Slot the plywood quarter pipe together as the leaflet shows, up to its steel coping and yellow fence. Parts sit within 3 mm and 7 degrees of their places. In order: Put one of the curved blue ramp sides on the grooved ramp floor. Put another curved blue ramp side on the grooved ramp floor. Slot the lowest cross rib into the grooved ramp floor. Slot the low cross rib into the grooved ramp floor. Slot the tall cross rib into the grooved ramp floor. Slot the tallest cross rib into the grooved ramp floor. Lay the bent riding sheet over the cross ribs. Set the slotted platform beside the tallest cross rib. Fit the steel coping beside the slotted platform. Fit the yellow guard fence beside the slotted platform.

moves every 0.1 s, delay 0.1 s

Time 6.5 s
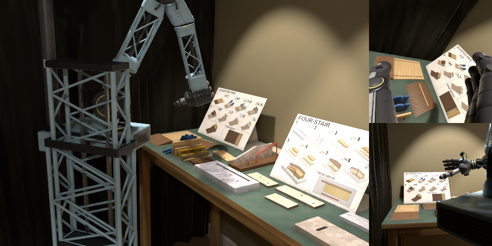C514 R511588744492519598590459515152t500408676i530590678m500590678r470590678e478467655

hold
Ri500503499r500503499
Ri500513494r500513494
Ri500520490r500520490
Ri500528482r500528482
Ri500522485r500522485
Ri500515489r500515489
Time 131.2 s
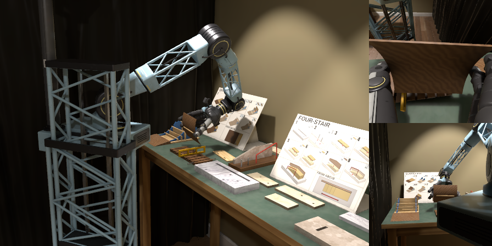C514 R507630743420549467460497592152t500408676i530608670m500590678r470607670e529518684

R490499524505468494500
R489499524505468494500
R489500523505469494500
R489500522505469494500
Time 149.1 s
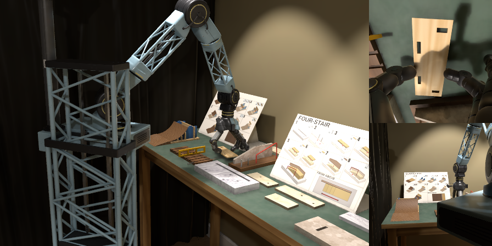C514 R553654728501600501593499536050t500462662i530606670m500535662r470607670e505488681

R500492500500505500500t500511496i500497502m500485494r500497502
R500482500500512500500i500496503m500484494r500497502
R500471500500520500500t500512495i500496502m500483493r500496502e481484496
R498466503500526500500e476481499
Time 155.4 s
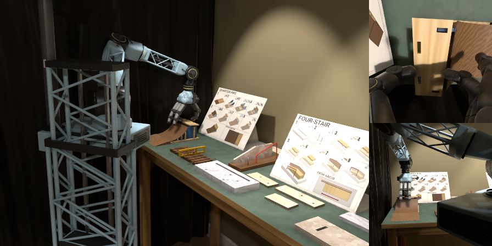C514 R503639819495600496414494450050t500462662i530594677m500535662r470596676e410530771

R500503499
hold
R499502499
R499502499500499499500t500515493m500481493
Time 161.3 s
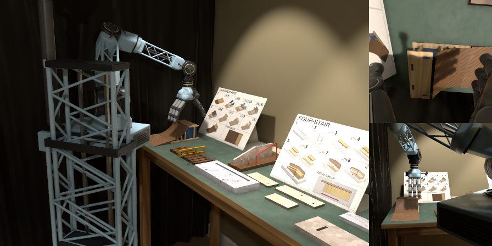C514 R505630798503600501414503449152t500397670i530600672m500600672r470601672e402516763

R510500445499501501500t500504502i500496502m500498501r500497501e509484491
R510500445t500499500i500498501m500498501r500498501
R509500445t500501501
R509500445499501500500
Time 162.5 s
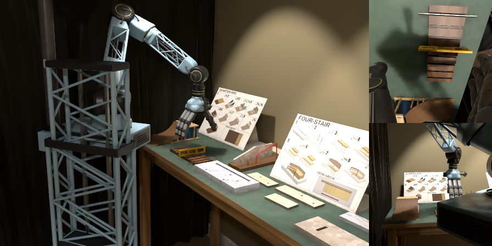C514 R517630729501600501413501450152t500401672i530597675m500597674r470597675e423495749

R509504452
R508507459
R505515472
R503522484
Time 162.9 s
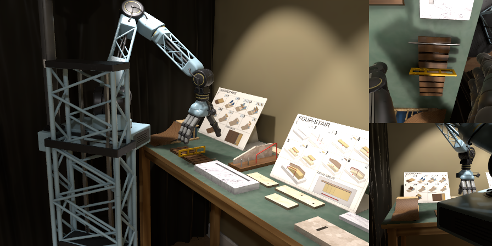C514 R521631709500600501413500451152t500401672i530597675m500597674r470597675e436492746

R501527494
R501529498
R500528500499501500500e517518512
R500525500e514517512
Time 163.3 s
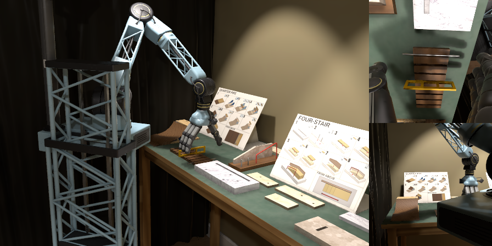C514 R522642705500600500413500451152t500401672i530597675m500597674r470597675e446496748

R500518500e511512507
R500511500e508507503
R500505500
hold
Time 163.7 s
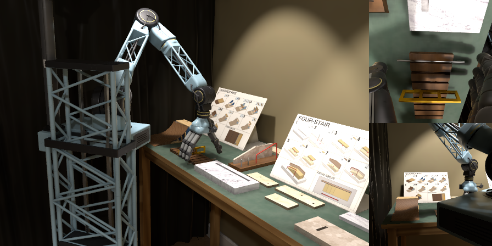C514 R522650704499600500412499452152t500401672i530597675m500597674r470597675e451502751

hold
hold
hold
R500504499500499500500
R500509499
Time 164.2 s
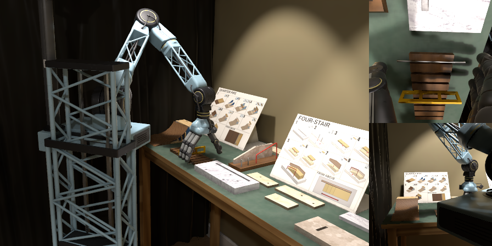C514 R522650704500600500412499452152t500401672i530597675m500597674r470597675e451502751

R500513499
R500513499500499500500
R500510499
R500507499
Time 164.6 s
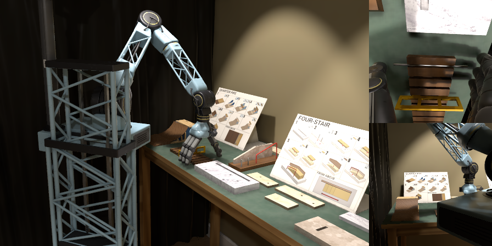C514 R521655704499600499413499450152t500401672i530597675m500597674r470597675e454505752

hold
hold
hold
hold
hold
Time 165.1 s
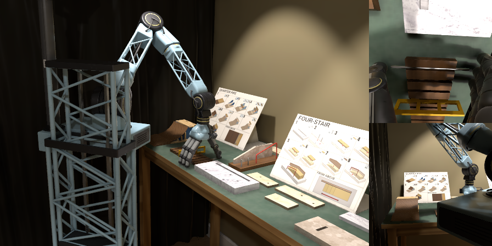C514 R521657704499600500413499450152t500401672i530597675m500597674r470597675e456506753

Ri500502499m500499501r500502499
Rt500502501i500509496m500497501r500509496
Rt500504502i500518490m500495502r500518490
Rt500505503i500522486m500494503r500522486
Rt500505503i500519487r500519487
Rr500512491
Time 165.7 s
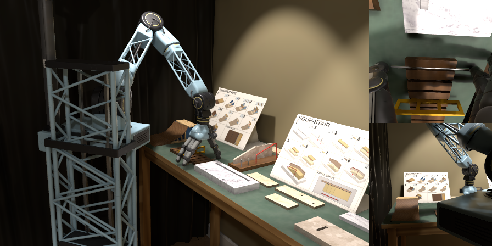C514 R521657704499600500413499450152t500405674i530616664m500592677r470616664e456506753

Ri500506495r500506495
hold
Rr500502498
Rt500504500m500495500r500502498
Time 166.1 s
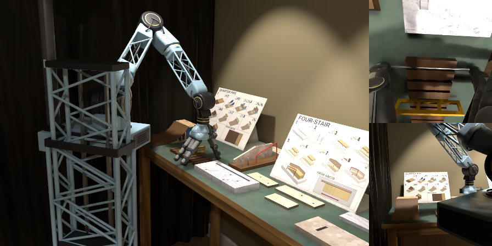C514 R521657704499600500413499450152t500407676i530623659m500591678r470622659e456505753

Rt500505500m500494500
Rt500505500m500498500
Rt500502502i500502498m500495503r500502498
Rt500503503i500498502m500491504r500499501
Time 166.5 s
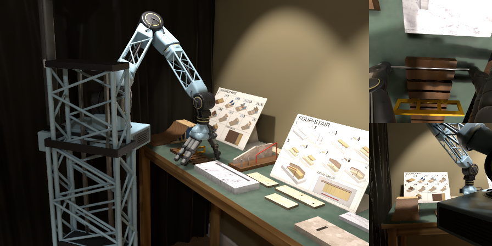C514 R521657704499600500413499450152t500409675i530622660m500590677r470621660e456505753

Ri500495504r500496503
R500498500t500506502i500494504m500491503r500495504
R500495500i500495504m500492502r500495504
R500492500r500494504
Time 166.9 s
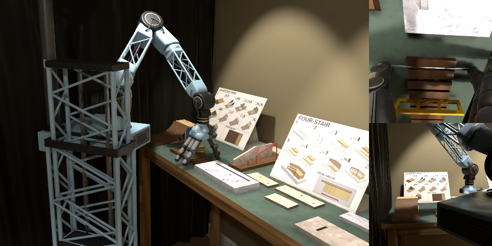C514 R521656704499600500413499450152t500409676i530613666m500588678r470617664e456505752

R500490500i500501499
R500492500
Rm500491503r500495503
Rr500494503
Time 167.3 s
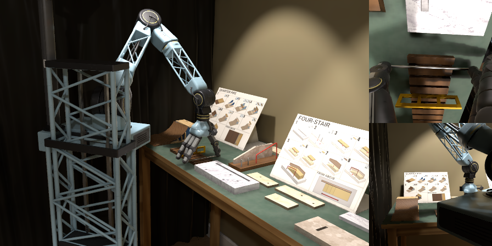C514 R521653704499600500413499450152t500409676i530610669m500588678r470611668e454503751

hold
Ri500504497r500496502
R500496500500499501500
R500489500500497501500e493496499
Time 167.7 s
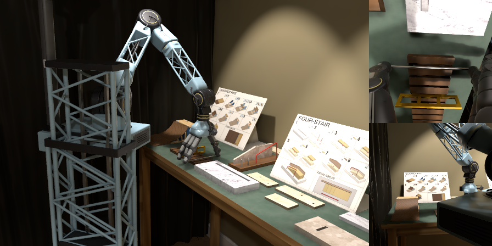C514 R521653704499600500413499450152t500409676i530609670m500588678r470605671e453503751

R500478501500493500500
R499466501500488500500
R498461507500484500500
R496464516500482500500
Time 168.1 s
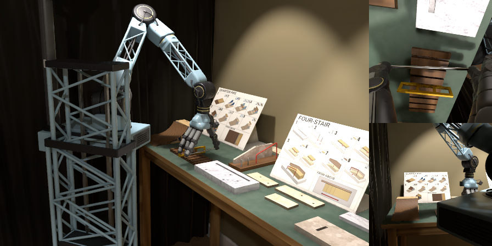C514 R521642704499600500421499439152t500409676i530609669m500588678r470604671e448497748

R492475530500481500500
R489487543500480500500e466494499
R488496552500480500500e468501505
R487500556500480500500e472503505
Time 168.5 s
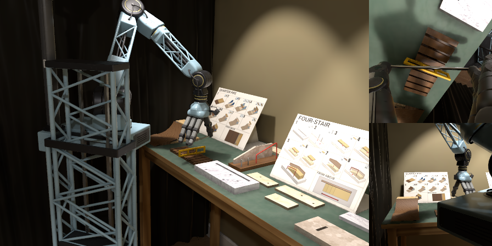C514 R518633718500600499441499420152t500409676i530609669m500588678r470604671e434490743

R487500556500481500500e476503503
R487499555500481500500e479503503
R487500556500481500500e481504503
R487500556501480500500e484505503
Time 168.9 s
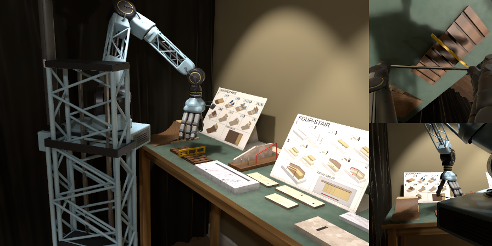C514 R513633742500600498465498406152t500409676i530609669m500588678r470604671e423491746

R487500555501480501500e486505504
R487499555501481501500e488506505
R487500556501481500500e490507506
R487500556501481500500e491508507
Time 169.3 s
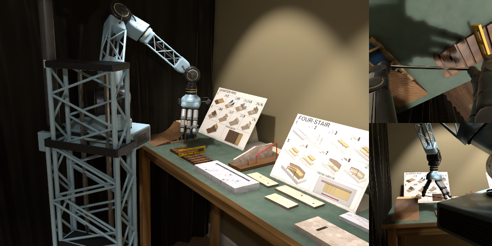C514 R507633765499600498493498400152t500409676i530609669m500588678r470604671e417494748

R487499556501480500500e493508507
R487499556501481500500e495510508
R487500555501481500500e496511509
R487500556501481500500e498512510
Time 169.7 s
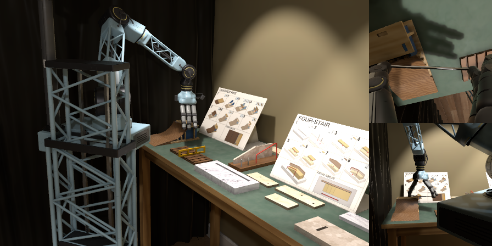C514 R502633789500600498521498402152t500409676i530609669m500588678r470604671e413499752

R488501552501481500500e500513510
R490503545501483501500e502513510
R493504533501487501500
R496504520501492500500
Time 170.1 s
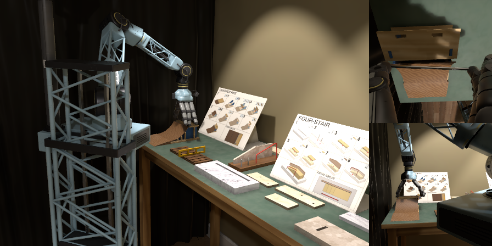C514 R497634810500600498546498411152t500409676i530609669m500588678r470604671e412505757

R498503509502496500500
hold
hold
R500500499500500500500
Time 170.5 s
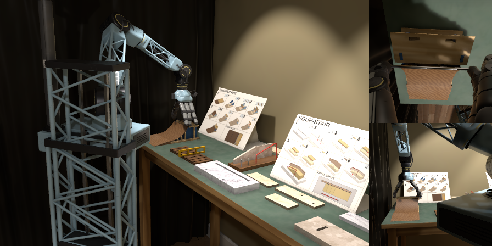C514 R496635813500600499550499414152t500409676i530609669m500588678r470604671e413506758

hold
hold
R501499500
hold
hold
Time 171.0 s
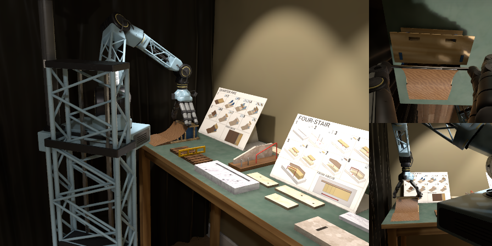C514 R496635813500600499551499414152t500409676i530609669m500588678r470604671e413506758

hold
R500502499
R500504499
R500507499
R500508499
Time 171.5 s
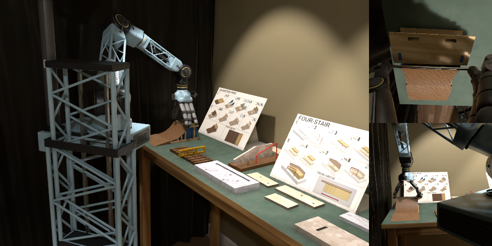C514 R496636813500600499550499414152t500409676i530609669m500588678r470604671e413507758

R499508499500500499500
R500506499
R500504499
R500502500
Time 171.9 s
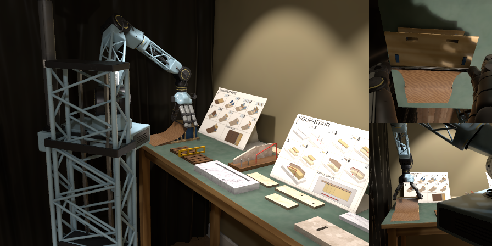C514 R496639813501600499550498414152t500409676i530609669m500588678r470604671e413508759

hold
hold
hold
hold
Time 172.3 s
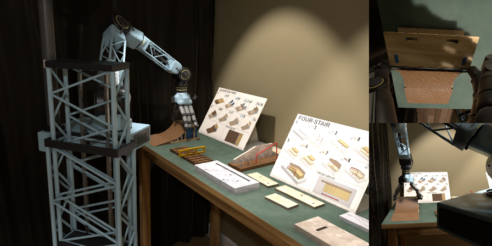C514 R496639813501600499550498414152t500409676i530609669m500588678r470604671e413508759

R500500500
hold
hold
hold
